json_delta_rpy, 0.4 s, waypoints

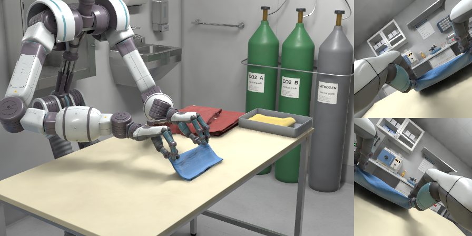R 830 -300 74, 68 0 -73, 73 0 68, 0, tips 22 44 154, 31 63 155, 6 64 154. L 828 -100 75, 68 -1 -74, -74 1 -68, 0, tips 22 -46 153, 29 -67 156, 6 -63 154. Base. Camera 1875 -1729 764, -56 78 -29, 81 58 0

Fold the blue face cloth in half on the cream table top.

{"right": {"position": {"x": -5.0, "y": -0.3, "z": 16.5}, "rotation": {"roll": -0.1, "pitch": 0.6, "yaw": -0.2}, "thumb": {"thumb_x": 1.7, "thumb_y": 22.8, "thumb_z": -7.7}, "index": {"index_x": -1.4, "index_y": -11.7, "index_z": -5.0}, "middle": {"middle_x": 0.5, "middle_y": -5.6, "middle_z": -2.9}}, "left": {"position": {"x": -3.9, "y": 0.8, "z": 18.5}, "rotation": {"roll": 0.2, "pitch": 0.0, "yaw": 0.3}, "thumb": {"thumb_x": 1.3, "thumb_y": -18.3, "thumb_z": -6.2}, "index": {"index_x": -0.7, "index_y": 16.1, "index_z": -6.2}, "middle": {"middle_x": 0.1, "middle_y": 4.4, "middle_z": -2.6}}, "base": {"forward": -0.1, "left": 0.0, "turn_left": 0.0}}
